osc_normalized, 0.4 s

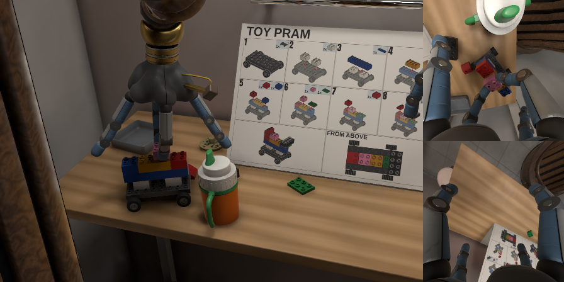R 603 -336 220, 0 0 -100, 0 100 0, 195, tips 0 -110 179, 109 0 179, 0 109 179, -109 0 179. L 440 203 114, -12 9 -99, -65 -76 1, 25, tips 0 21 177, 127 0 172, -1 -24 177, -124 0 174. Base. Camera -314 -594 716, 66 58 -48, 62 -78 -10

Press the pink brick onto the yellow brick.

[0.000, 0.000, 0.000, 0.000, 0.000, 0.000, -1.00, 0.000, 0.000, 0.000, 0.000, 0.000, 0.000, 0.000, 0.000, 0.000, 0.000, 0.000, 0.000, -0.004, 0.004, -0.041, 0.000, 0.000, 0.000, 0.90, -0.006, 0.002, 0.004, 0.000, 0.000, 0.000, 0.000, 0.000, 0.000, 0.000, 0.000, 0.000, 0.000, 0.000, 0.000]
